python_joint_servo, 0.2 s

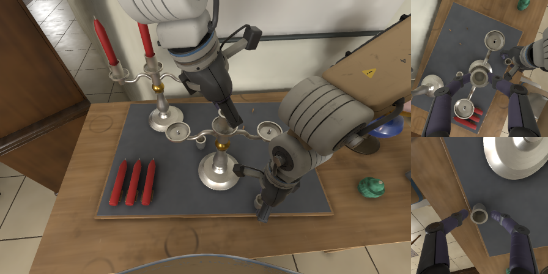R joints 111 9 -119 132 -59 -3 -133, 251 -143 52, 0 0 -100, 94 -33 0, 41, tips 0 -29 146, 0 28 146. L joints 129 2 -98 102 -57 20 -134, 352 -44 257, 17 -33 -93, -90 -44 0, 23, tips 0 20 146, 0 -20 146. Torso joints 449. Base. Head -1 54. Camera 99 -1 529, 59 -1 -81, -1 -100 0
right.servo_j([1.933, 0.160, -2.076, 2.312, -1.026, -0.049, -2.320])
right.gripper.move(0.041)
right.move_thumb(0.000, -0.029, 0.146)
right.move_index(0.000, 0.028, 0.146)
left.servo_j([2.258, 0.033, -1.709, 1.773, -0.997, 0.351, -2.336])
left.gripper.move(0.023)
left.move_thumb(0.000, 0.020, 0.146)
left.move_index(0.000, -0.020, 0.146)
torso.move(0.449)
base.move(0.000, 0.000, 0.000)
head.move(-0.012, 0.937)

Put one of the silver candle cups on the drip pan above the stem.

right.servo_j([1.930, 0.158, -2.077, 2.311, -1.026, -0.054, -2.320])
right.move_index(0.000, 0.029, 0.147)
left.gripper.move(0.009)
left.move_thumb(0.000, 0.012, 0.143)
left.move_index(0.000, -0.008, 0.142)
